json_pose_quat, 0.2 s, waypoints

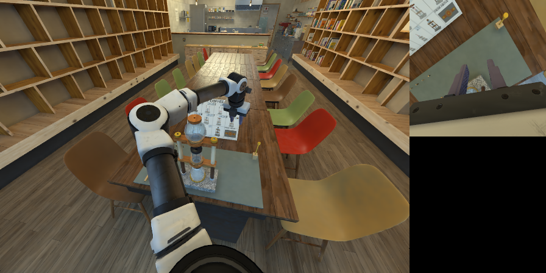R 882 -34 1072, 30 -13 -94, -39 -92 1, 36. Base. Head 10 40. Camera 254 15 1474, 76 14 -64, 18 -98 0
{"arm": {"position": [0.882, -0.034, 1.072], "rotation": [0.036, 0.966, -0.197, 0.162], "gripper": 0.036}, "base": [0.000, 0.000, 0.000], "head": [0.181, 0.695]}

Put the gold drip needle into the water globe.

{"arm": {"position": [0.900, -0.073, 1.036], "rotation": [0.023, 0.977, -0.170, 0.128]}, "head": [0.178, 0.695]}
